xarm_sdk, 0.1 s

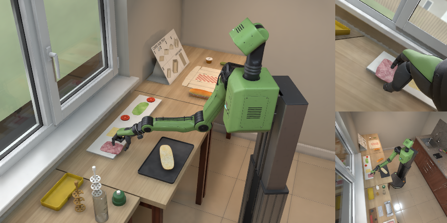R 613 -299 37, 28 2 -96, 90 -36 26, 35, tips 15 12 124, 15 81 125, 6 44 74, -10 40 66. Base. Camera 471 1254 1281, -6 -83 -55, -100 6 2
arm.set_servo_cartesian([613.2, -299.2, 36.8, 164.9, -6.8, 70.2])
arm.set_gripper_position(311)
arm.move_thumb(15.3, 12.3, 124.1)
arm.move_index(15.4, 81.2, 125.2)
arm.move_middle(6.0, 43.7, 74.2)
arm.move_ring(-9.8, 40.0, 66.4)
base.move(0.0, 0.0, 0.0)

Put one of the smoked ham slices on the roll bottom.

arm.set_servo_cartesian([617.5, -299.4, 26.0, 164.8, -6.9, 70.0])
arm.set_gripper_position(310)
arm.move_thumb(15.3, 11.9, 124.3)
arm.move_index(15.5, 80.5, 125.4)
arm.move_middle(6.0, 43.7, 73.6)
arm.move_ring(-9.8, 40.0, 66.6)
